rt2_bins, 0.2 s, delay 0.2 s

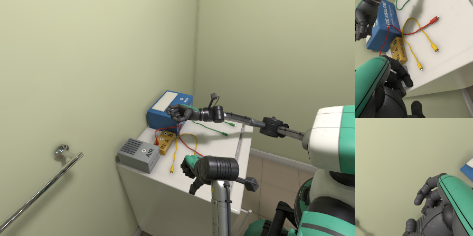R 699 84 1073, 23 97 -3, 97 -23 5, 13, tips 17 27 107, 18 67 108, 6 43 75, -10 40 66, -21 39 60. L 460 258 1032, 25 30 -92, -53 84 13, 14, tips 17 -26 107, 17 -67 108, 6 -43 74, -10 -40 66, -21 -39 60. Base. Camera 293 526 1553, 49 -60 -63, -78 -63 -1

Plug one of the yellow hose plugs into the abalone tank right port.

0 116 143 106 84 138 149 220 128 128 128 128 128 128 128 128 128 128 128 128 128 128 128 128 128 128 128 128 128 219 128 128 128 128 128 128 128 128 128 128 128 128 128 128 128 128 128 128
